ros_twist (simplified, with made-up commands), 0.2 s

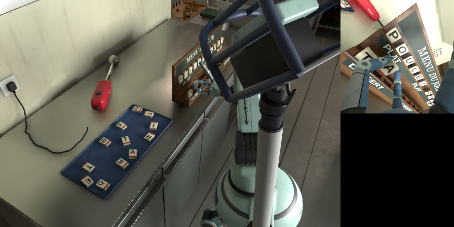R 273 -495 118, 95 -30 -1, -26 -84 48, 92, tips 0 -25 147, 98 57 127, -21 13 146. Base. Camera 42 705 971, 23 -71 -66, -96 -29 -1

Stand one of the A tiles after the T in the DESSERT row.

twist: {linear: {x: 0.001, y: -0.004, z: -0.004}, angular: {x: 0.00, y: 0.00, z: 0.00}}
gripper: {position: 0.078}
thumb: {thumb_x: 0.000, thumb_y: 0.000, thumb_z: 0.000}
index: {index_x: 0.000, index_y: 0.000, index_z: 0.000}
middle: {middle_x: 0.000, middle_y: 0.000, middle_z: 0.000}
cmd_vel: {linear: {x: 0.000, y: 0.000}, angular: {z: 0.00}}
